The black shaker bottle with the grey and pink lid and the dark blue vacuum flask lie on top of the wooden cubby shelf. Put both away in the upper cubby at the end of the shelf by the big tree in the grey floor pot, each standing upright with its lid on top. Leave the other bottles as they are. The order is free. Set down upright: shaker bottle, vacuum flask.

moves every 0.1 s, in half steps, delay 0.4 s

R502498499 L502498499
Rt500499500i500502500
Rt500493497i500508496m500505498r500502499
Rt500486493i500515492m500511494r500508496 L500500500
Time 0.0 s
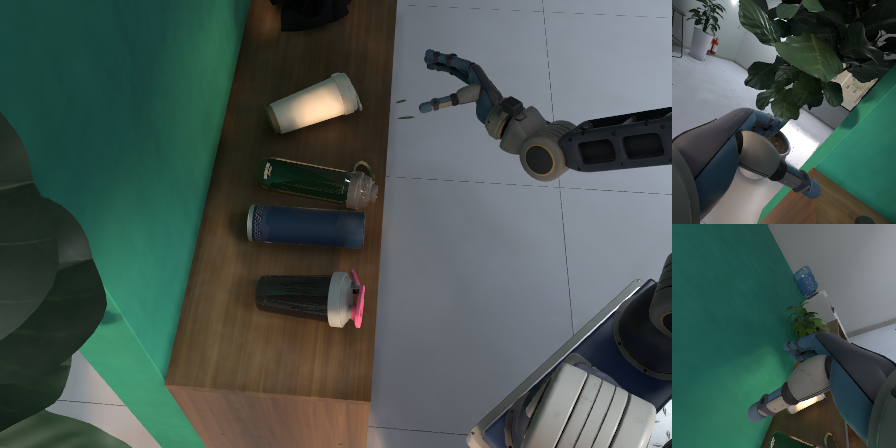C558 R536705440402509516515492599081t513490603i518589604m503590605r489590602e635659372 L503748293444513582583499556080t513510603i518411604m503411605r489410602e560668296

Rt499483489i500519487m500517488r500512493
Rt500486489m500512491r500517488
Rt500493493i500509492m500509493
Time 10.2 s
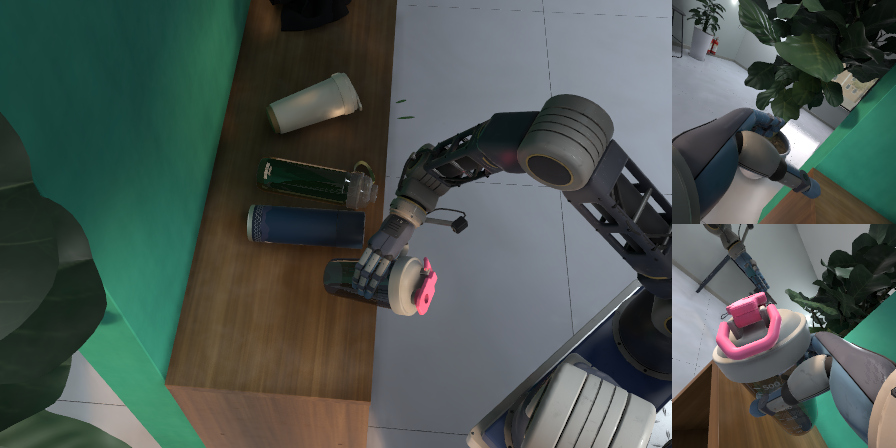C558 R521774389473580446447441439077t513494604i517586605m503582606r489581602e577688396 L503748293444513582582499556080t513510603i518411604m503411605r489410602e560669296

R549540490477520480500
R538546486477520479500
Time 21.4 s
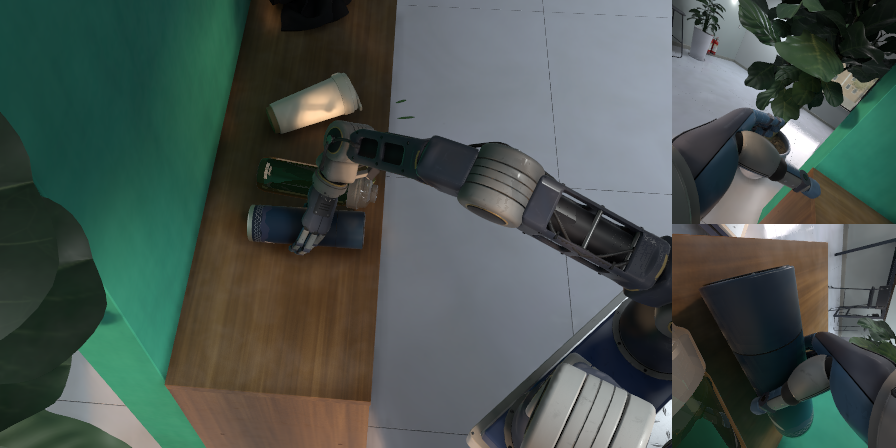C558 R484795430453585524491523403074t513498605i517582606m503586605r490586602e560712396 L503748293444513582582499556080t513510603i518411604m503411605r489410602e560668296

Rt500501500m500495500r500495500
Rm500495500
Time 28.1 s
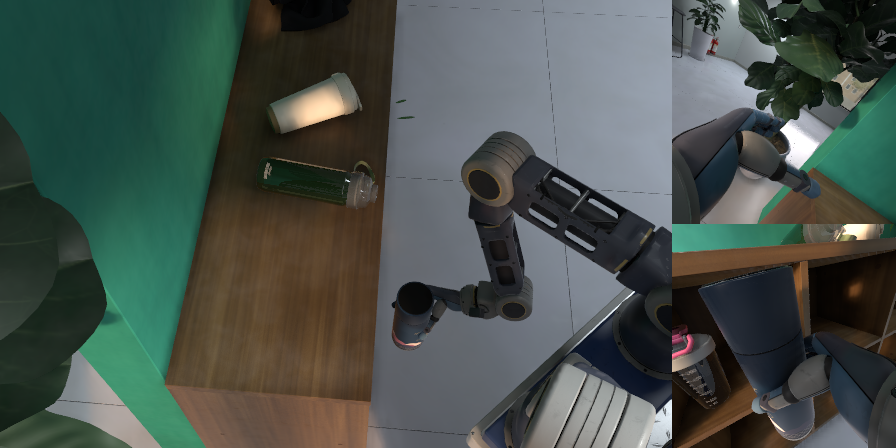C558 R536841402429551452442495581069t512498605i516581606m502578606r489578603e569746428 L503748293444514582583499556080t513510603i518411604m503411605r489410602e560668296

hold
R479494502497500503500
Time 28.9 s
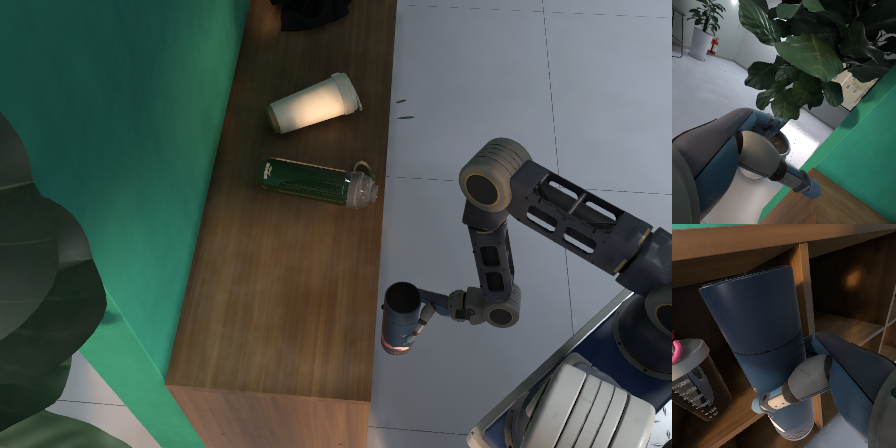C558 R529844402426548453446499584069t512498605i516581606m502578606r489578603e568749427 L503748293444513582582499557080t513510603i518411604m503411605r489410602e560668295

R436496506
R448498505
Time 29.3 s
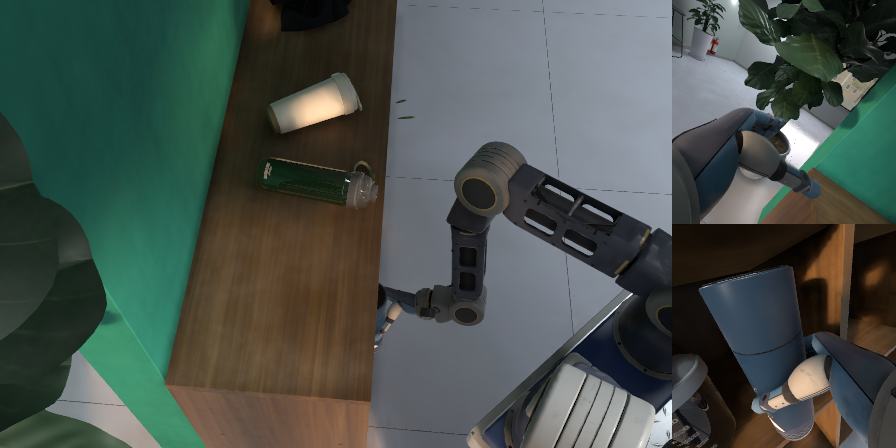C558 R512844403426548453446499584069t512498605i516582606m502578606r489578603e566746423 L503748293444514582583499556080t513510603i518411604m503411605r489410602e560668295

R487514500e494518492
R496514501e494518492
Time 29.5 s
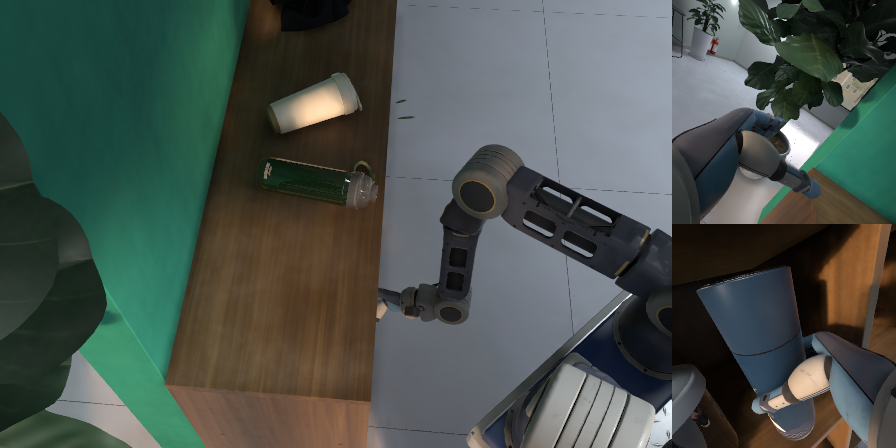C558 R505844404426548453446499584070t511498605i517584606m502578606r489578603e564746422 L503748293444514582582499557080t513510603i518411604m503411605r489410602e560668295

R499512502e499516498
R500508500e500512500
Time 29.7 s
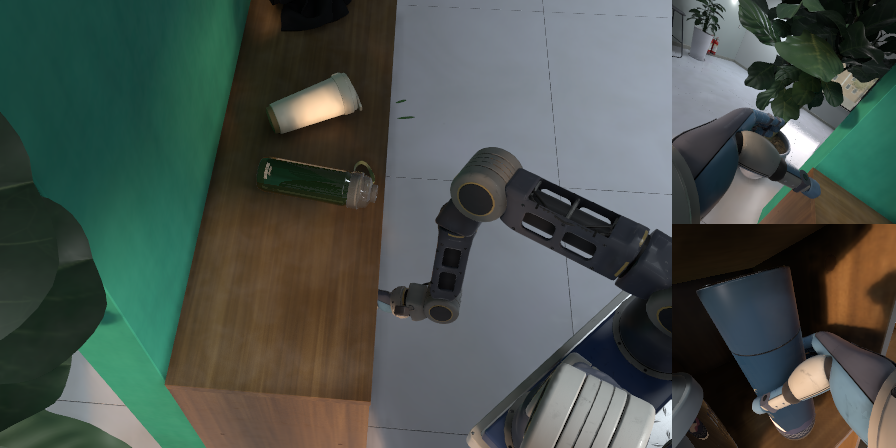C558 R501844404426548453446499584070t511498605i517584606m502578606r489578603e564747421 L503748293444514582582499557080t513510603i518411604m503411605r489410602e560668295

R500504500e500510500
R502502499e500506500
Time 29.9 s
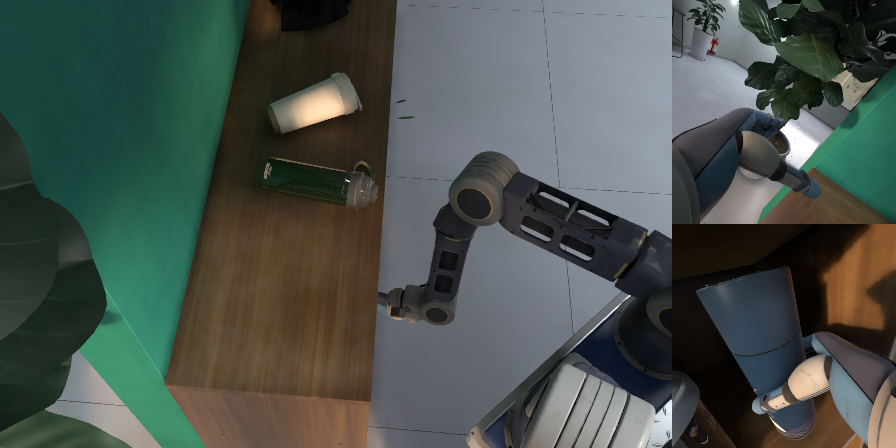C558 R500847404426548453446499584070t511498605i517584606m502578606r489578603e563748420 L503748293444513582582499557080t513510603i518411604m503411605r489410602e560668295

Re499502498
hold
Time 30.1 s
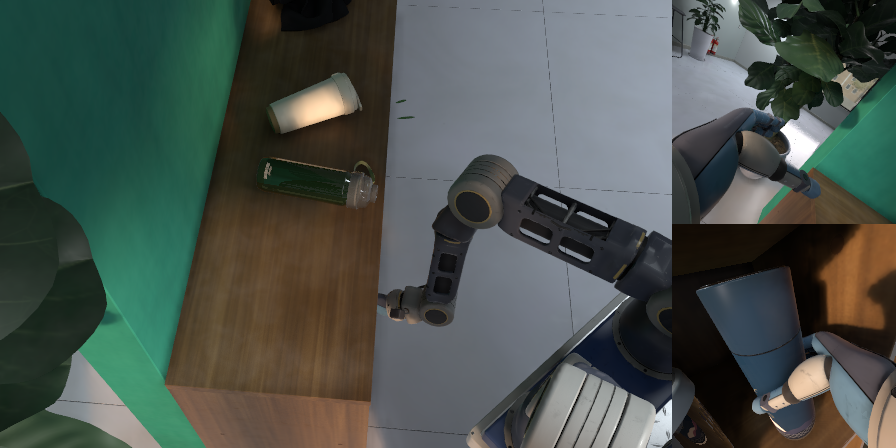C558 R500848405426548453446499584070t511498605i517584606m502578606r489578603e563750419 L503748293444514582582499557080t513510603i518411604m503411605r489410602e560668296

R501500498
Rt500520502i499491502m501493500r500496500
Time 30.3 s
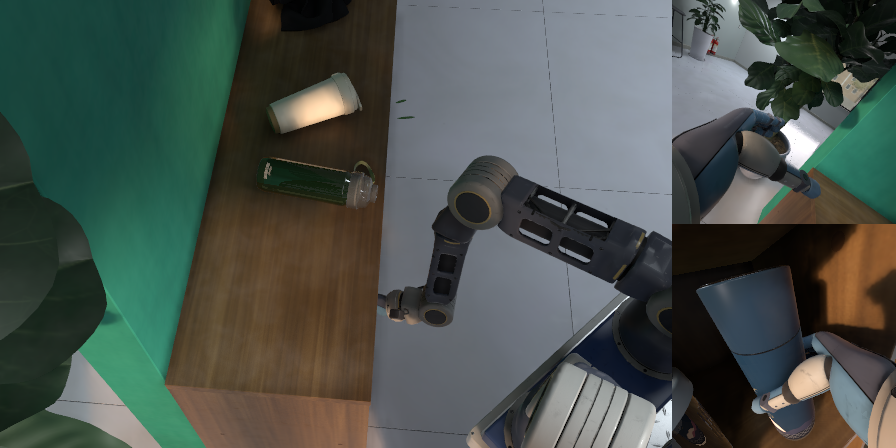C558 R500848405426548453446499584070t512498605i517584606m503578606r489578603e563751419 L503748293444514582582499557080t513510603i518411604m503411605r489410602e560669296

Rt500507501i500497501m500498500r500499500
Rt500499500i500501500m500501500r500501500
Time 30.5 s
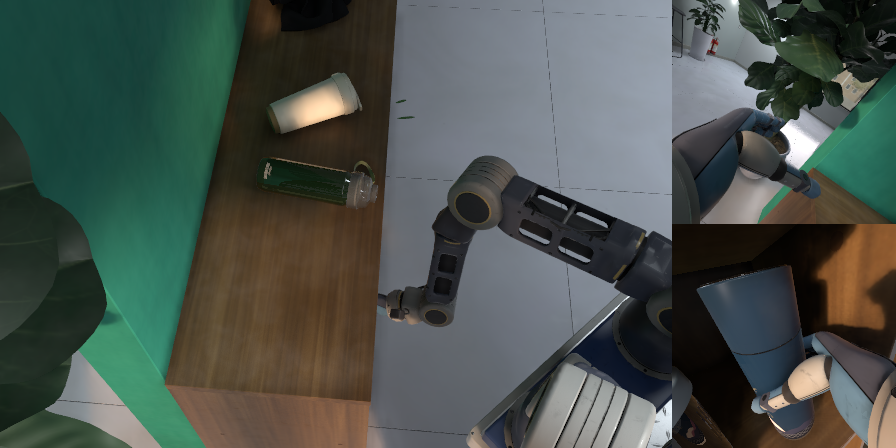C558 R500849405426548453446499584070t512498605i517584606m503578606r489578603e563751419 L503748293444514582583499556080t513510603i518411604m503411605r489410602e560668296

Rt500498500i500502499m500503500r500503500
R501500498499500502500
hold
R504498501t499500500i500506497m500506500r500507500
R520498510t499498499i500510495m500509499r500507500
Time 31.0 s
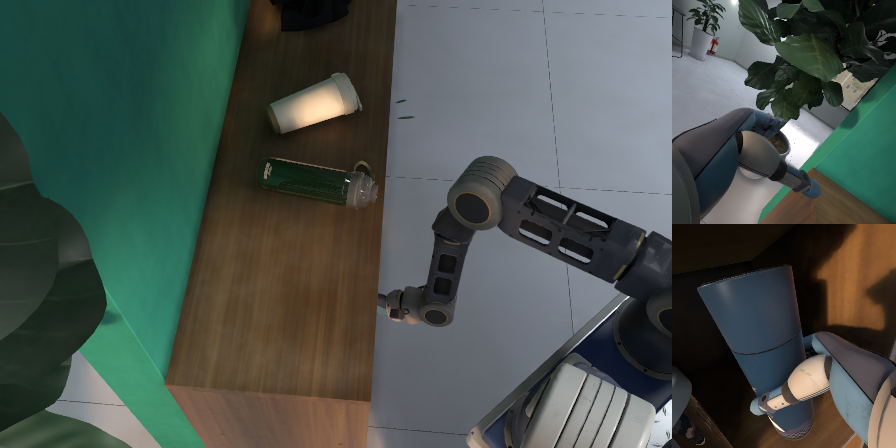C558 R500849405426548453446499584074t513496605i517585606m503579606r489578603e563751419 L503748293444514582583499556080t513510603i518411604m503411605r489410602e560668296

R537496522t499497499i500512494m500509499r500509499
R550494528t500491496i500511494m500509497r500509497
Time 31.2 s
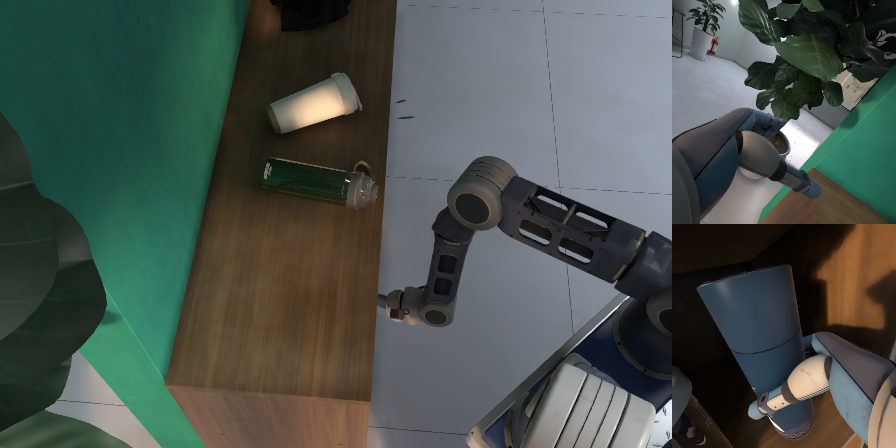C558 R500849405426547453446499584079t513492604i517586605m503581606r489580603e563751419 L503748293444514582583499556080t513510603i518411604m503411605r489410602e560668296

R561492525t500496498i500502498m500504498r500505498
R570490511t500493497i500503498m500505497r500506497
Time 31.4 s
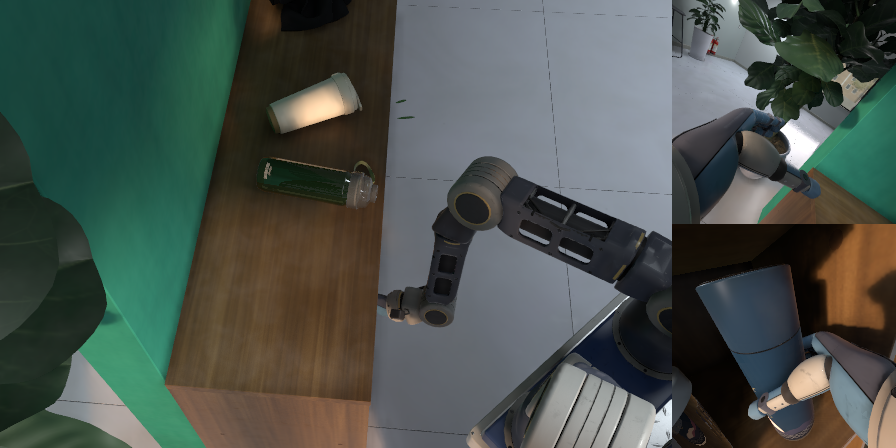C558 R500849405426547453446499584080t513492604i517587605m503582606r489582603e563751419 L503748293444514582583499556080t513510603i518411604m503411605r489410602e560668296

R577488494t500499499i500500499m500503498r500503498
R583488481t500495497i501506496m500507496r500504497e509498513
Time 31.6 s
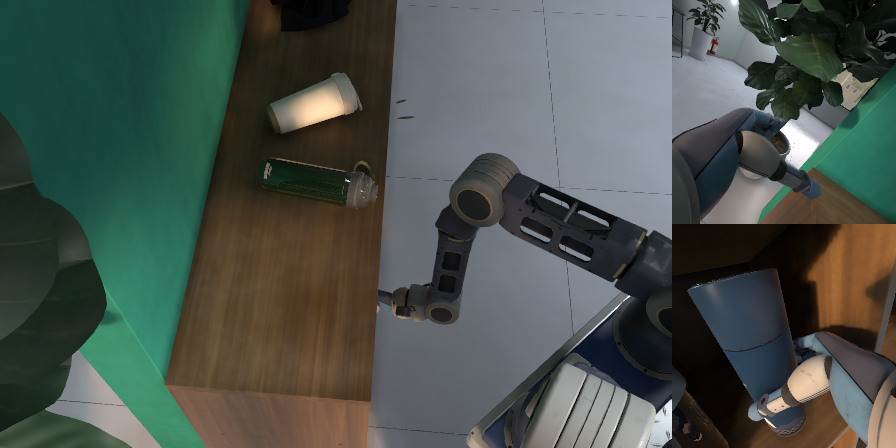C558 R504849407426547453446499584081t512491604i517592603m503589605r489588603e564751422 L503748293444513582583499556080t513510603i518411604m503411605r489410602e560668296

R584488471t500499499i501503498r500502498
R575488466t500497498i501506496r500503498
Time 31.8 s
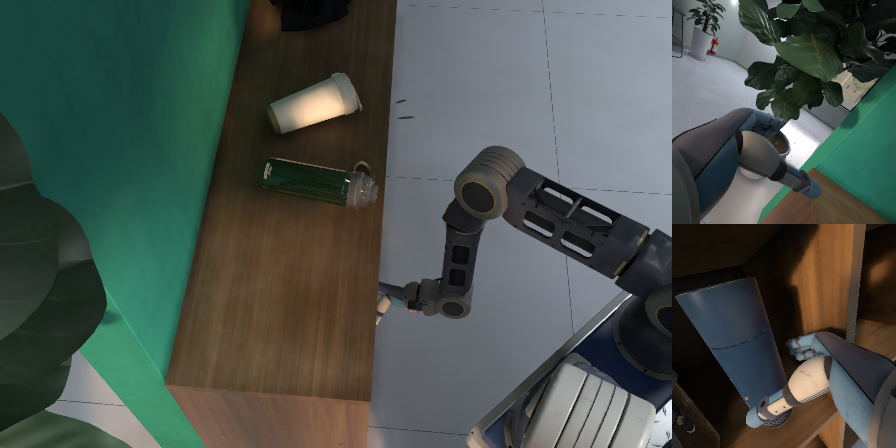C558 R511848410426547453446499584081t512485601i517595602m503593604r489593601e567750425 L503748293444513582582499556080t513510603i518411604m503411605r489410602e560668296

R565490472i500506496
R553492476i500506496
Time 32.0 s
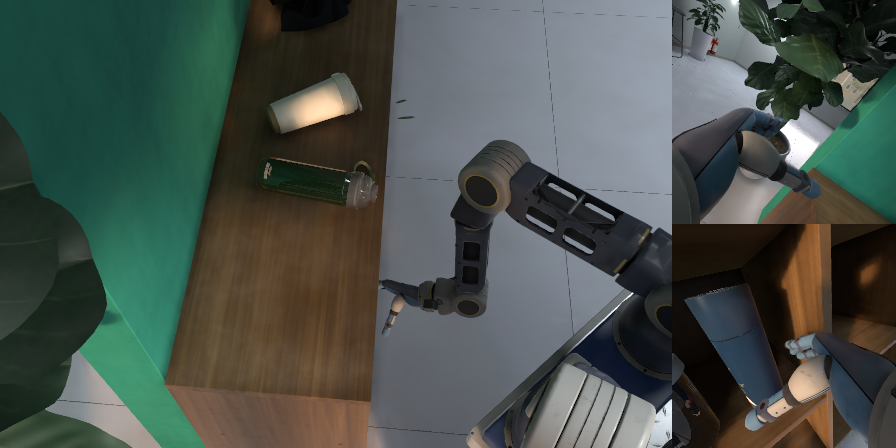C558 R519847409426547453446499584081t512484601i517593602m503594603r489595599e569749427 L503748293444513582582499557080t513510603i518411604m503411605r489410602e560668296

R541494481i500505497
R524496489i500504497
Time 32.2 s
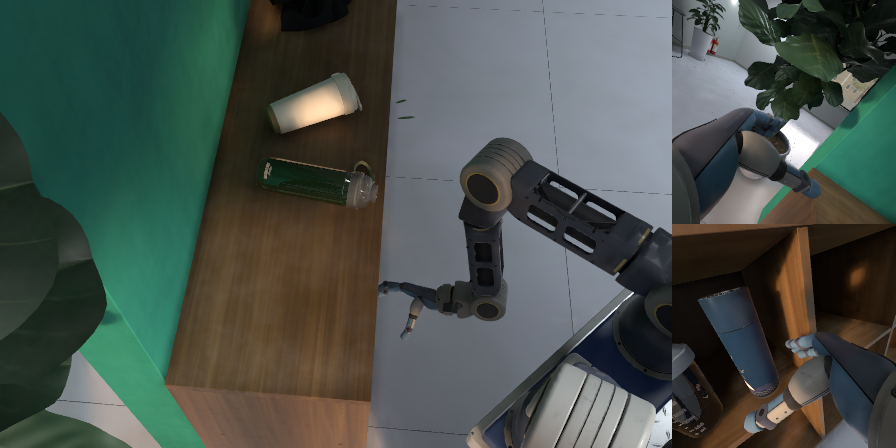C558 R528846406426547453446499584081t512482599i518594602m503598600r489597598e569750428 L503748293444513582583499556080t513510603i518411604m503411605r489410602e560668296

hold
hold
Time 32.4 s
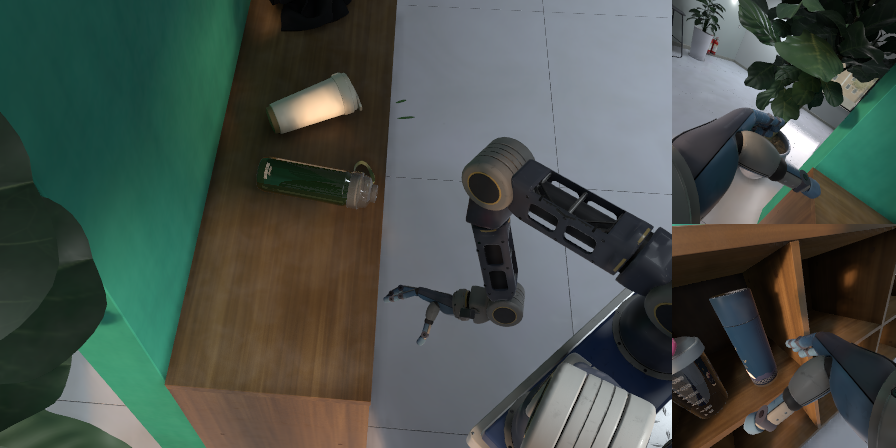C558 R535845403426547453446499584081t512481599i518596601m503599600r489599597e570751429 L503748293444513582583499556080t513510603i518411604m503411605r489410602e560668296

hold
hold
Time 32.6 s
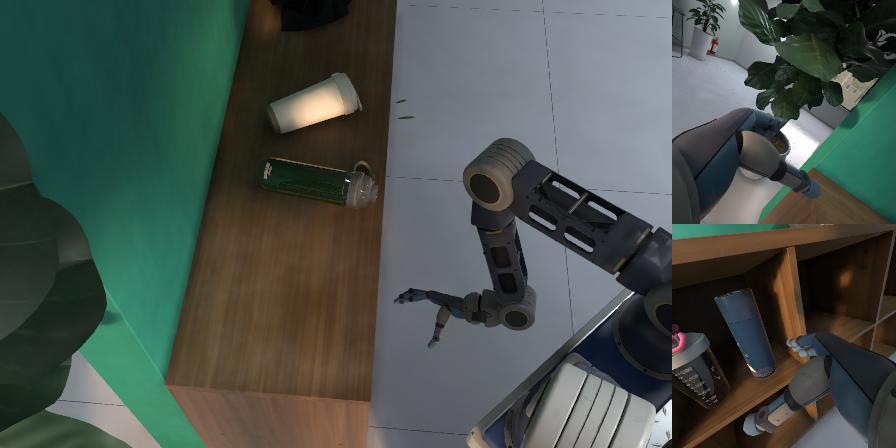C558 R540844401425547453446499584081t512481598i518597601m503599600r489599597e571753430 L503748293444514582583499556080t513510603i518411604m503411605r489410602e560668296

hold
hold
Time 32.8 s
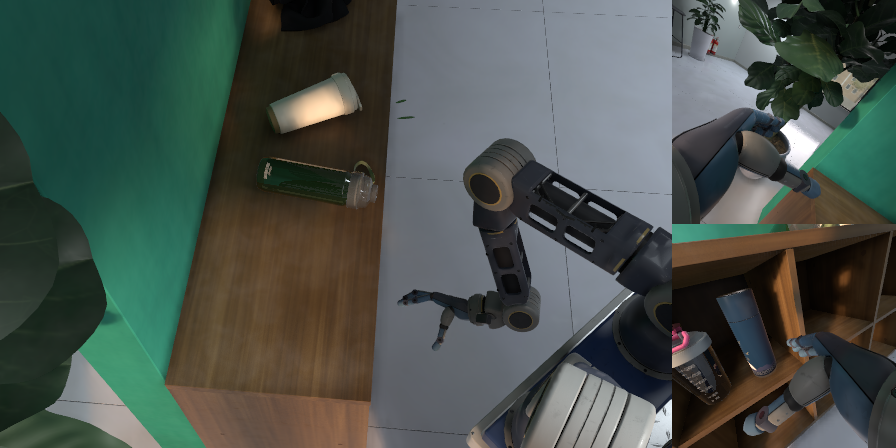C558 R541844400426547453446499584081t512480598i518598600m503599600r489599597e571753430 L503748293444514582583499556080t513510603i518411604m503411605r489410602e560668296

hold
hold
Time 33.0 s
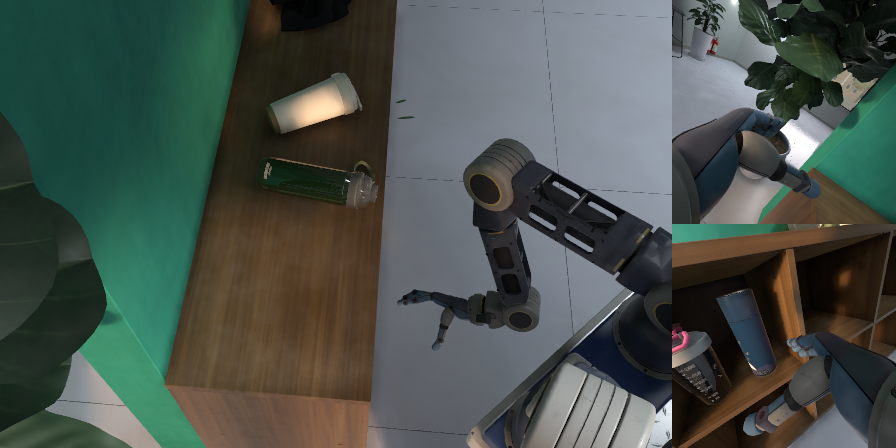C558 R541844400426547453446499584081t512480598i517598600m503599600r489599597e571753430 L503748293444514582582499556080t513510603i518411604m503411605r489410602e560668296

hold
hold
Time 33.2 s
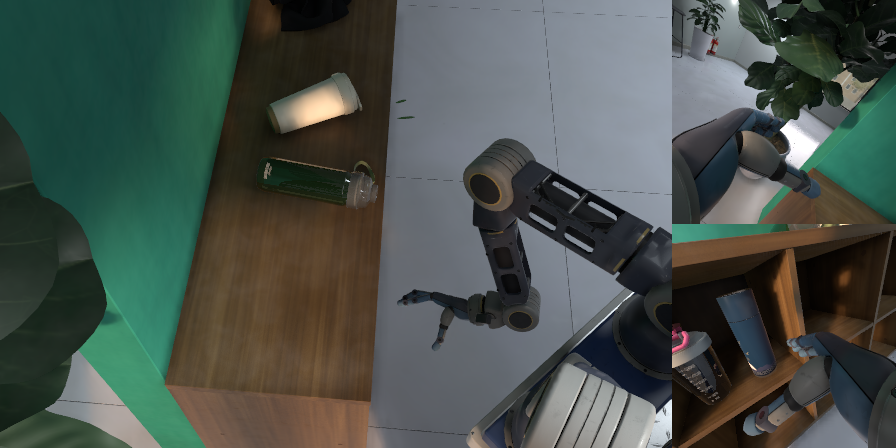C558 R541844400426547453446499584081t512480598i517598600m503599600r489599597e571753430 L503748293444514582583499556080t513510603i518411604m503411605r489410602e560668296

hold
hold
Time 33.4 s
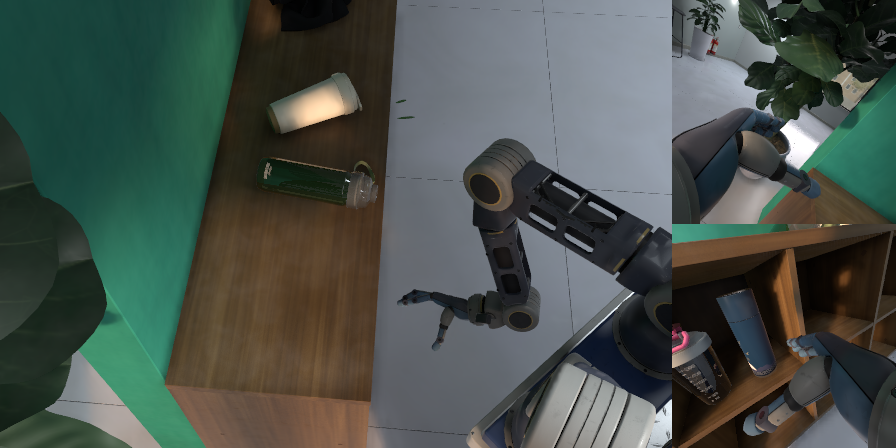C558 R540844400426547453446499584081t512480598i517598600m503599600r489599597e571753430 L503748293444514582582499556080t513510603i518411604m503411605r489410602e560668296

done
